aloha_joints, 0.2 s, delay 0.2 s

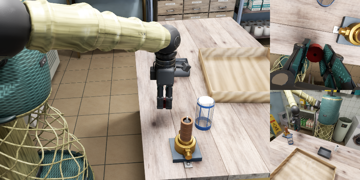R joints 127 40 47 110 -68 -67 -124, 703 -191 981, -1 -1 -100, -2 -100 1, 33. Torso joints 614. Camera 676 -892 1511, -9 82 -57, 100 7 -5
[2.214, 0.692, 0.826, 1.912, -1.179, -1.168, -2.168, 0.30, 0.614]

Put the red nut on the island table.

[2.115, 0.656, 0.774, 1.931, -1.282, -1.040, -2.037, 0.20, 0.613]
